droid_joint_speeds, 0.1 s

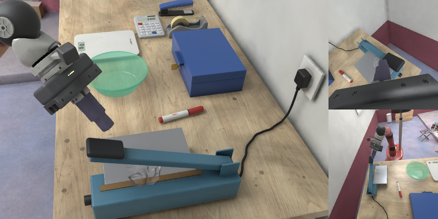R joints 7 20 -2 41 -21 79 -152, 630 -160 1009, 54 -45 -71, -63 -77 0, 0. Torso joints 192. Camera 639 -588 1443, 17 70 -69, 98 -21 2

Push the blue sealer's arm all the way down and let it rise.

[0.17, 0.06, 0.00, -0.12, 0.12, 0.00, -0.16, 1.00, 0.000]
